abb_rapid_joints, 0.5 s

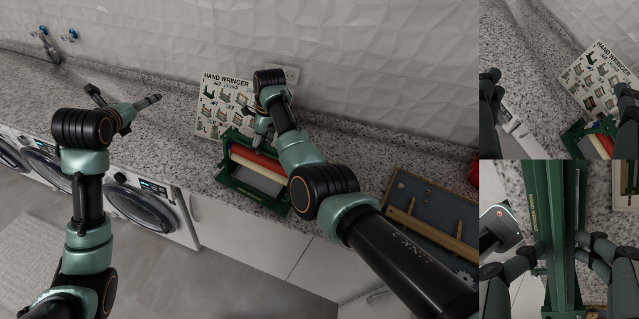R joints 60 -16 41 -8 -101 45, 663 -75 217, 1 0 -100, 85 -53 1, 30, tips 0 -23 144, 12 24 146, -12 24 146. L joints 22 11 122 4 -83 126, 633 288 384, 87 7 -49, 29 -87 40, 126, tips 0 75 145, 12 -74 147, -12 -74 147. Torso joints 898. Base. Head 0 49. Camera 134 1 757, 66 0 -75, 0 -100 0
T_ROB_R: MoveAbsJ [59.7,-16.3,41.3,-8.5,-101.4,44.7], vmax, fine, tool0;
T_ROB_R: g_MoveTo 30.0;
T_ROB_R: Set_thumb [0.0,-23.4,144.4];
T_ROB_R: Set_index [11.5,23.7,146.1];
T_ROB_R: Set_middle [-11.5,23.7,146.0];
T_ROB_L: MoveAbsJ [21.6,10.6,122.3,4.2,-82.9,125.6], vmax, fine, tool0;
T_ROB_L: g_MoveTo 126.1;
T_ROB_L: Set_thumb [0.0,75.1,145.4];
T_ROB_L: Set_index [11.5,-74.1,146.5];
T_ROB_L: Set_middle [-11.5,-74.1,146.5];
Set_torso [897.9];
Set_base [0.0,0.0,0.0];
Set_head [0.0,48.7];

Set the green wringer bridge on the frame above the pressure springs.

T_ROB_R: MoveAbsJ [59.9,-16.3,40.9,-8.3,-101.1,44.8], vmax, fine, tool0;
T_ROB_R: g_MoveTo 40.2;
T_ROB_R: Set_thumb [0.0,-29.3,144.7];
T_ROB_R: Set_index [11.5,29.7,146.5];
T_ROB_R: Set_middle [-11.5,29.7,146.5];
T_ROB_L: MoveAbsJ [21.6,10.6,122.2,4.1,-82.9,125.6], vmax, fine, tool0;
Set_base [0.1,-0.1,0.0];
Set_head [-0.1,48.7];
